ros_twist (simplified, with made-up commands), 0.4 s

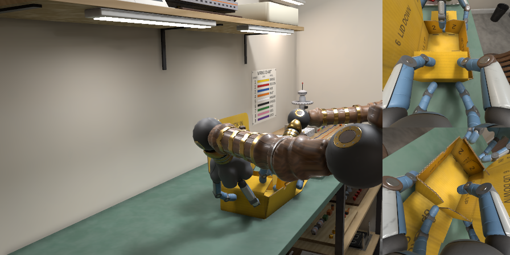R 694 -99 49, 8 77 -64, 100 -8 3, 161, tips 0 -96 179, 50 0 179, -1 84 178, -37 -6 180. L 691 120 86, -4 -72 -70, -74 -45 50, 80, tips 0 50 179, 50 0 179, 0 -50 179, -50 0 179. Base. Camera 202 1202 472, 52 -84 -17, -85 -53 -3

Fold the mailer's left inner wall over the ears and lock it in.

right_twist: {linear: {x: 0.000, y: 0.000, z: 0.000}, angular: {x: 0.00, y: 0.00, z: 0.00}}
right_gripper: {position: 0.141}
right_thumb: {thumb_x: 0.000, thumb_y: 0.047, thumb_z: 0.003}
right_index: {index_x: 0.000, index_y: 0.000, index_z: 0.000}
right_middle: {middle_x: -0.001, middle_y: -0.018, middle_z: 0.004}
right_ring: {ring_x: -0.013, ring_y: 0.002, ring_z: 0.003}
left_twist: {linear: {x: 0.000, y: 0.000, z: 0.000}, angular: {x: 0.00, y: 0.00, z: 0.00}}
left_gripper: {position: 0.080}
left_thumb: {thumb_x: 0.000, thumb_y: 0.000, thumb_z: 0.000}
left_index: {index_x: 0.000, index_y: -0.001, index_z: -0.003}
left_middle: {middle_x: 0.000, middle_y: 0.000, middle_z: 0.000}
left_ring: {ring_x: 0.000, ring_y: 0.000, ring_z: 0.000}
cmd_vel: {linear: {x: 0.000, y: 0.000}, angular: {z: 0.000}}
